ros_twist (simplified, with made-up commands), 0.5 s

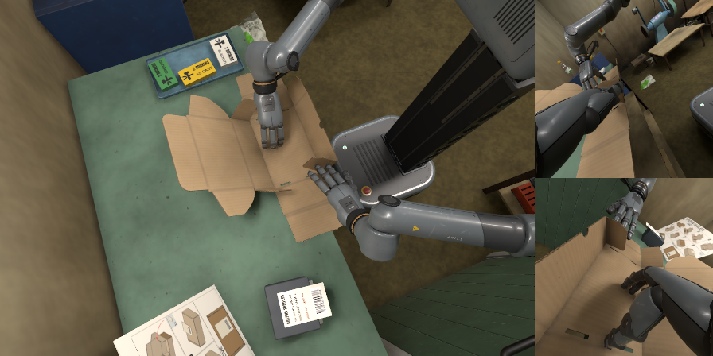R 540 -86 818, 2 1 -100, 23 97 2, 85, tips 17 -4 123, 28 97 124, 6 97 124, -17 98 121. L 459 185 824, 2 -15 -99, -9 98 -16, 27, tips 58 -103 74, 33 -141 99, 6 -152 102, -22 -144 97. Base. Camera 699 296 1657, -10 -28 -96, -93 36 -1

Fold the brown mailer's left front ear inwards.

right_twist: {linear: {x: 0.000, y: 0.000, z: 0.000}, angular: {x: 0.00, y: 0.00, z: 0.00}}
right_gripper: {position: 0.090}
right_thumb: {thumb_x: 0.001, thumb_y: -0.003, thumb_z: 0.001}
right_index: {index_x: 0.000, index_y: -0.002, index_z: -0.001}
right_middle: {middle_x: 0.000, middle_y: -0.008, middle_z: -0.001}
right_ring: {ring_x: 0.000, ring_y: 0.000, ring_z: 0.000}
left_twist: {linear: {x: 0.008, y: -0.018, z: 0.008}, angular: {x: 0.10, y: 0.00, z: -0.10}}
left_gripper: {position: 0.027}
left_thumb: {thumb_x: 0.000, thumb_y: 0.000, thumb_z: 0.000}
left_index: {index_x: -0.001, index_y: -0.001, index_z: -0.002}
left_middle: {middle_x: 0.000, middle_y: -0.003, middle_z: 0.000}
left_ring: {ring_x: 0.000, ring_y: 0.000, ring_z: 0.000}
cmd_vel: {linear: {x: 0.000, y: 0.000}, angular: {z: 0.000}}
